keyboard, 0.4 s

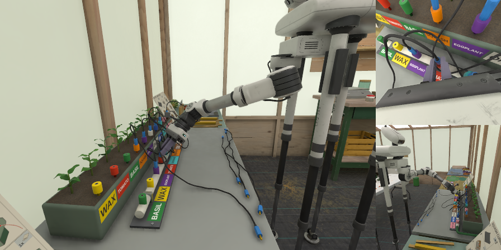R -116 325 717, -63 69 -36, -49 0 87, 12. Base. Camera 413, -1 28 96, 100 2 0

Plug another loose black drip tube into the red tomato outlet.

> f12 i1 l1 x12
